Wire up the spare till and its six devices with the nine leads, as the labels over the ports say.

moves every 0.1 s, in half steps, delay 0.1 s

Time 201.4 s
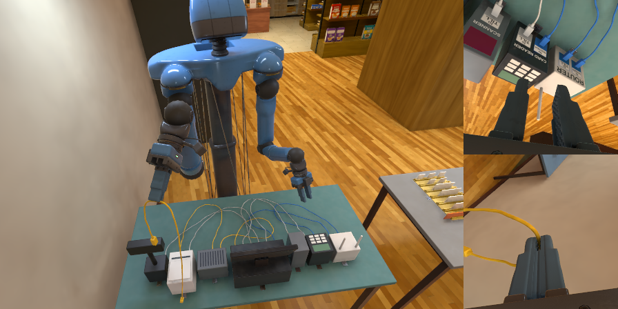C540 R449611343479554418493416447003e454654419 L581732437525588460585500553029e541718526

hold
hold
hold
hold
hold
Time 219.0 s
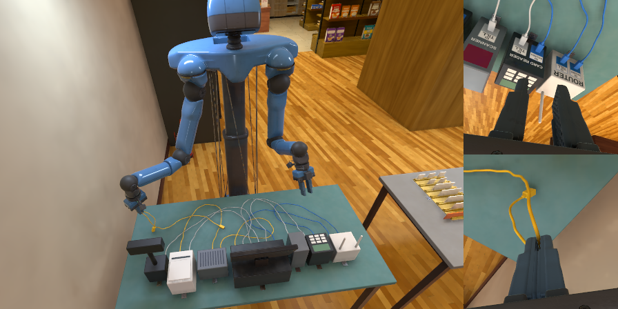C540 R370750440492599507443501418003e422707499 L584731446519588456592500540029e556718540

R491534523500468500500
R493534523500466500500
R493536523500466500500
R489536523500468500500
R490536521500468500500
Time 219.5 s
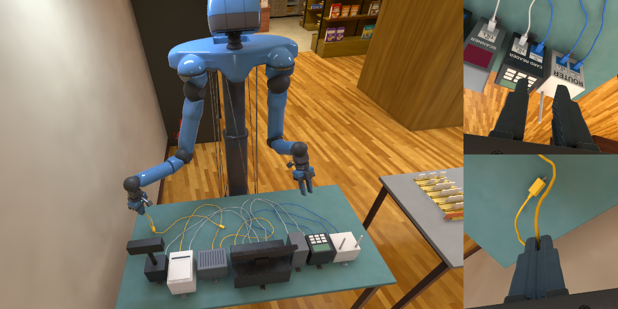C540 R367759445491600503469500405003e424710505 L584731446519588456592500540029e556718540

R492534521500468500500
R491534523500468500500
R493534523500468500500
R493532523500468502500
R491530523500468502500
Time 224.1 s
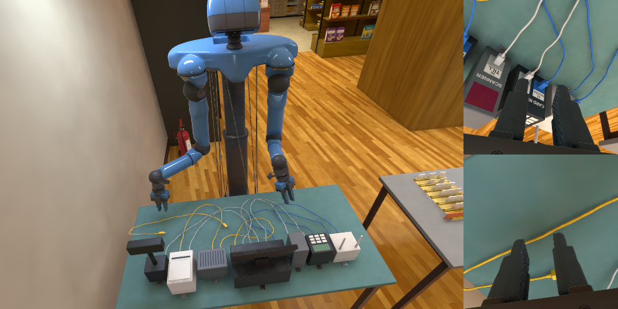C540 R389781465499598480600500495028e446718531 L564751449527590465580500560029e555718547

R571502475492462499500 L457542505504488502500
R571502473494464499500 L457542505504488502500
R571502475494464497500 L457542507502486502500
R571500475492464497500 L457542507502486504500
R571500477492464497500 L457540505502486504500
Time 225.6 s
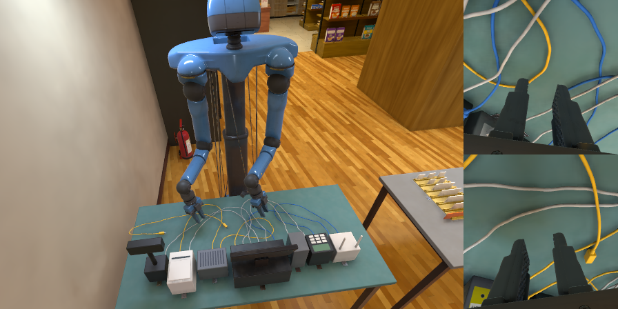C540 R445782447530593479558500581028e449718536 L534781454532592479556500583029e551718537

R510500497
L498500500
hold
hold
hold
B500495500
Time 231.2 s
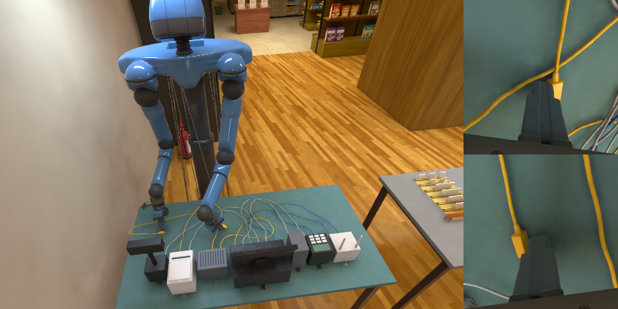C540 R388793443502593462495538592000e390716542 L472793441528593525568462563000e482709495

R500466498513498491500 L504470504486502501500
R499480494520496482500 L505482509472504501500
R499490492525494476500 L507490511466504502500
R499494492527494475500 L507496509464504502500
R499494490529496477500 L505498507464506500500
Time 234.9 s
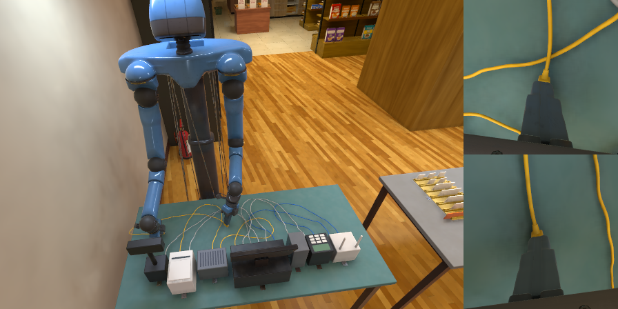C540 R388793436497593537492463592000e389712489 L479793448474592472563538568000e497718541

R502506484 L511506511
R501510486 L509508511
R501512488 L509510509
R501512492 L509512509
R501512492 L507512507
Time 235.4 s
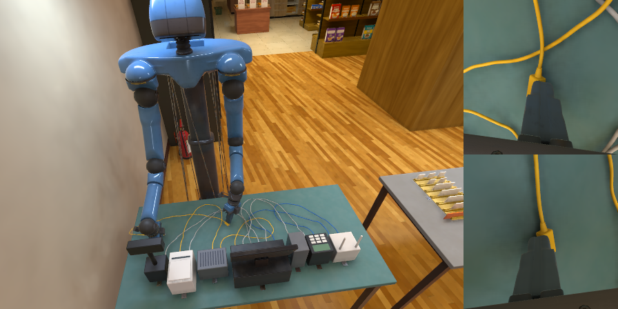C540 R388793432497593537492463592000e389710485 L482793450474592472563538568000e496718543

R501506490 L505506507
R501498494 L503498506
R500490500 L502490504
R500472502 L500472502
R500460502498500498500 L500460500500500496500
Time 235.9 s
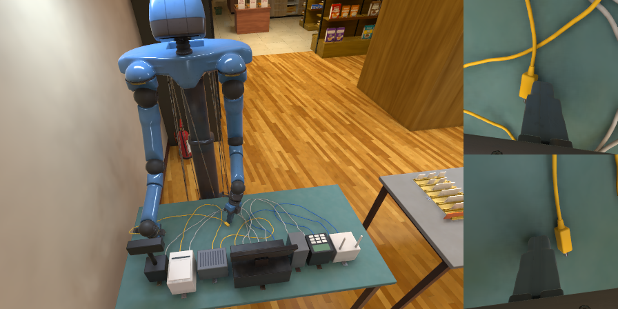C540 R388793431497593537492463592000e389709483 L483793451474593473563538568000e496718544

R500468504491502489500 L496468498501498486500
R499482508484504478500 L494482495501496474500
R497492510479504474500 L493490493502496466500
R497494510477504473500 L491494493502496464500
R497496510477506471500 L493496493502496464500
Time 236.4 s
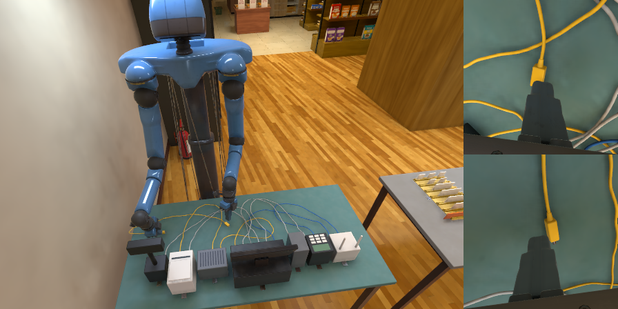C540 R388787432511596527490474596000e387714494 L482787451492596473567525570000e498718544

R499496508477506471500 L494496495502494464500
R499496508480504478500 L493494493499494470500
R497496508484504482500 L494494495501496476500
R497496506487502487500 L496496498500498482500
R500498502493500491528 L498498500501500488528
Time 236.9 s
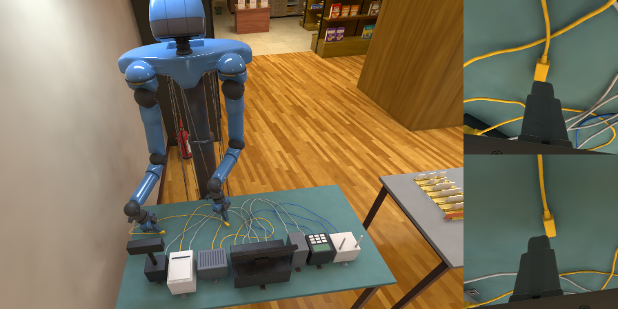C540 R387786434535594505492498600000e386717507 L480785449524594474568503573000e498718537

hold
hold
R500498500500502500500 L500502500500500500500
hold
R500500502500500500500
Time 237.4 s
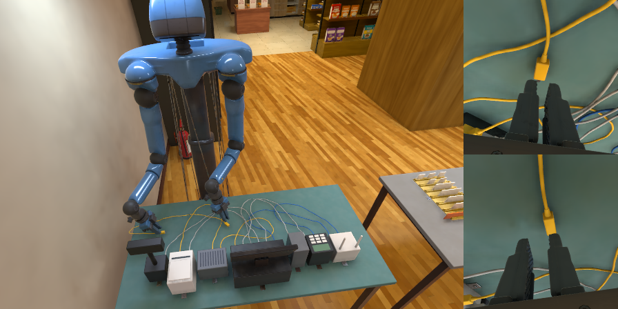C540 R387785434537593503492500600027e386717509 L480785449527593475568500573019e497718535

hold
hold
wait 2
R501510506500498500492 L500512500500500500492
R501522514500496500500 L500526500
R500534516 L500534500
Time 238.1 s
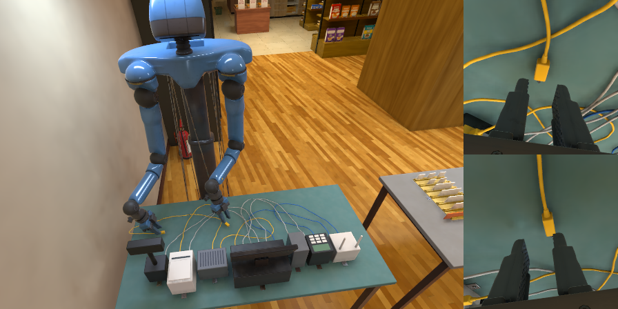C540 R388786435537593503491500600028e386717509 L479786449527593475568500573028e497718535

R501538512500498500500 L498536498
R501534508 L498530498
R500522502 L500520500
R500510500 L500510500
hold
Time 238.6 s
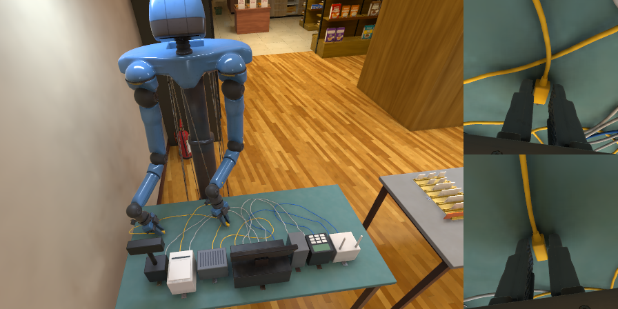C540 R388795438537593504489500599020e386717509 L479795448527593474568500573020e496718533

hold
R500500500500500500480 L500500502500500500480
hold
hold
hold
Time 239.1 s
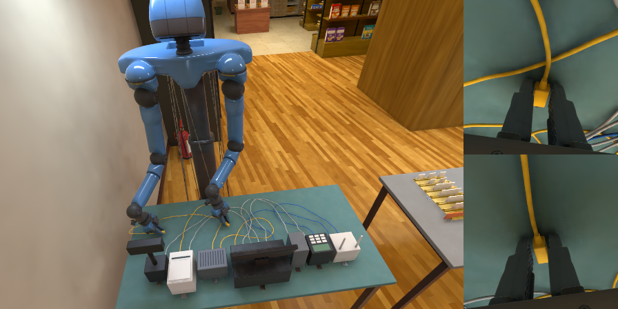C540 R388795438537593504489500599019e386717509 L479795449527593474568500573019e496718533

hold
hold
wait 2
R496484504 L500494502
R491466505 L498486504
R488448503500506500500 L497480508
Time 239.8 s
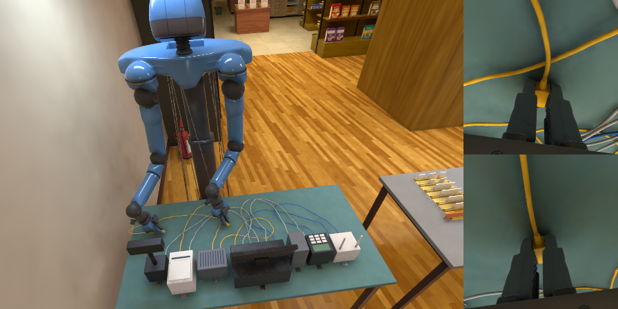C540 R387793438537593504490500599011e386717510 L479794449527593474568500573015e496718533

R486440497500516500500 L495472508
R489454487500526500500 L493464507500502500500
R493474475500532500500 L489458505500506500500
R495486469500534500500 L487460491500510500500
R495488469500536500500 L487466474500516500500
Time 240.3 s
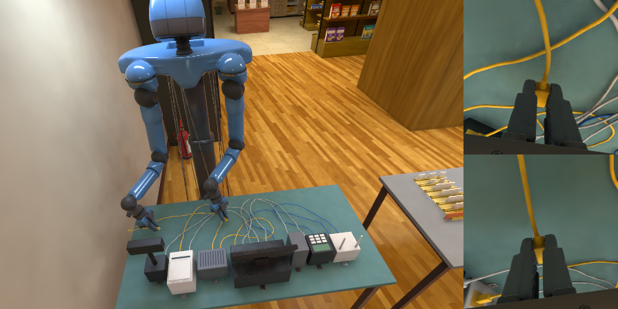C540 R384782435537593497507500600011e386718513 L477786450527593474570500571015e498718536

R495490469500536498500 L488476465500518500500
R495492469500536498500 L488484461500520500500
R493494469500536500500 L488490459500520500500
R493496471498536502500 L488492461500520500500
R495498471498536502500 L488494461500520500500
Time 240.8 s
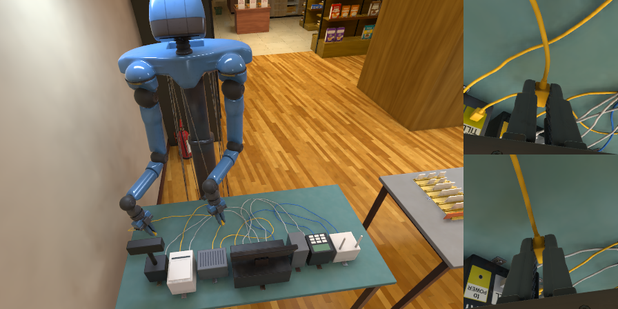C540 R383780426534593484544499590011e386718512 L474780440521593469582500557015e495718531

R495498471500536500500 L488498461500520500500
R493498471500536500500 L486498460498520500500
R493500471500536500500 L486498462500520500500
R493500473500536500500 L486498460500520500500
R493498473500534500500 L488498461500520500500
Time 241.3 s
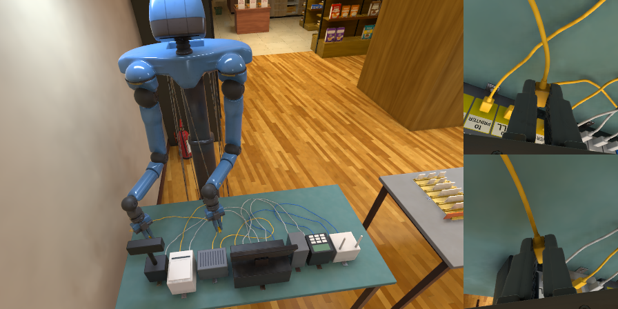C540 R381779418526593473572500569011e386717511 L470780429515593466592500540015e492718523

R493498473500534500500 L488498463500520500500
R495498473500536500500 L488496463500520500500
R493498471500536500500 L488498465500518500500
R491498471498536500500 L489498467500516502500
R493498473498536500500 L491498471500516500500
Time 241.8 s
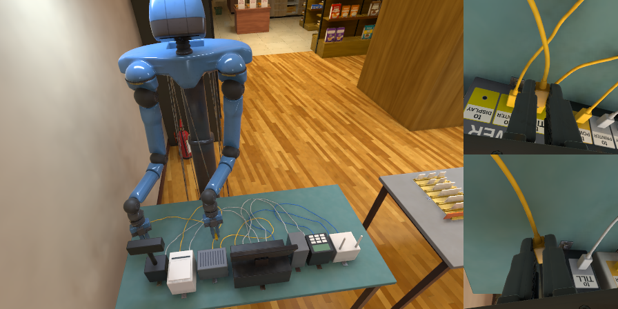C540 R379779411517593467590500544011e386717508 L467779420509593464597500524015e489716515

R494500477500534500500 L492498477498514500500
R494498479500530500500 L494498481498510500500
R494498481500524500500 L496498485500508500500
R495498487500516500500 L497498490
R499500494500510500500 L497498494500504500500
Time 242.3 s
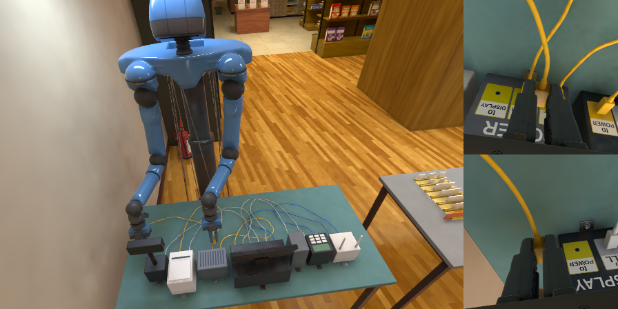C540 R377779404506593463599500514011e386717505 L465779413505593463599500512015e488715510

hold
R500498500500502500500 L500500500
hold
hold
R514504497 L486504497
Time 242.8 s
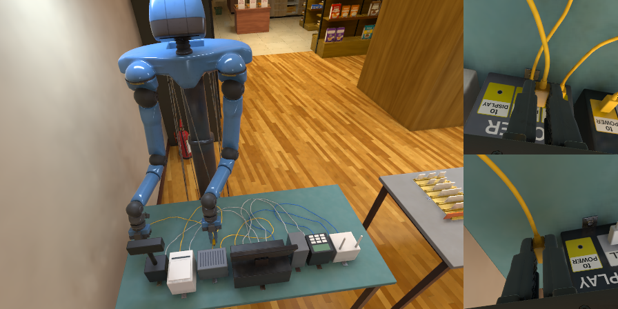C540 R377779403504593463599500511011e386716504 L465779412504593463599500511015e488715509

R533512495 L469510491
R549520493 L451516485
R559526490 L442522480
R546530487 L456528479
R528530483 L476530477
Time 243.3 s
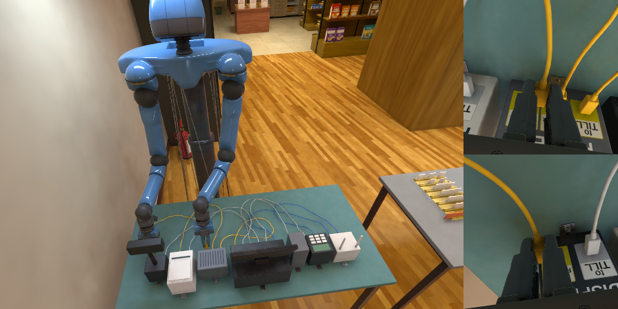C540 R388784401504593463599500511011e388716503 L454783408505593463599499511015e483712503

R514520481 L492520479500500502500
R506506483 L500506482
R502498484 L502498484
R502496482 L502496484
R500498480 L502496482
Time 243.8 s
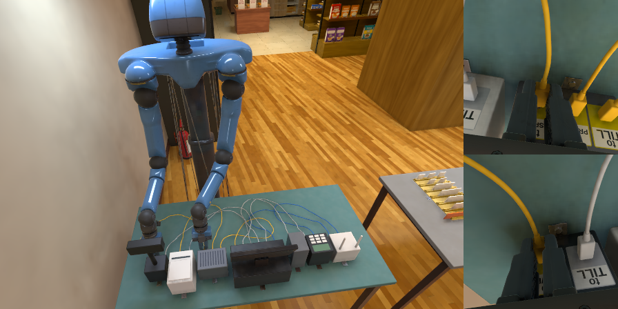C540 R391788397504593463599500511011e389715497 L452787403504593463599500511015e480708495

R503498474 L503498476
R504500466496500500500 L504502466496500500500
R504504460494500499500 L504504460494500499500
R505508454 L505508456
R505510450492500499500 L503510452492500501500
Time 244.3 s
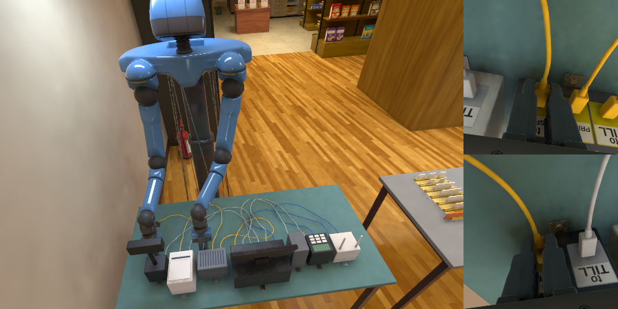C540 R391788395504593464599500510011e389713492 L452787402504593464599500511015e479705491

R505510456
R505510456 L503510456
hold
hold
R505512450 L505512450
